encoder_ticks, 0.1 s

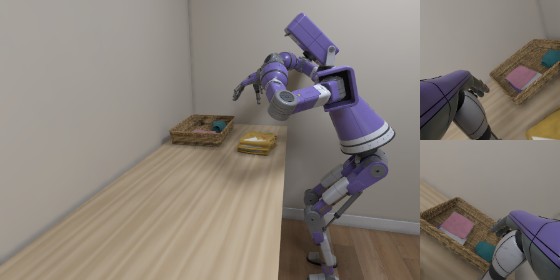R joints 150 67 -101 131 71 -69 64, 488 -188 1093, 17 7 -98, 98 9 17, 96, tips 15 -13 123, 21 106 124, 4 106 125, -12 107 122. L joints 104 55 -45 136 66 -97 61, 456 151 1092, 13 -7 -99, -98 14 -14, 96, tips 15 12 123, 21 -106 124, 4 -106 125, -13 -107 122. Torso joints 394. Base. Camera 202 1533 1333, 30 -90 -30, -95 -31 -3
3755,2813,900,3533,2854,1260,2781,96,15,-13,123,21,106,124,4,106,125,-12,107,122,3232,2672,1533,3590,2795,939,2741,96,15,12,123,21,-106,124,4,-106,125,-13,-107,122,394,0,0,2048

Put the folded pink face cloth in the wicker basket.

done
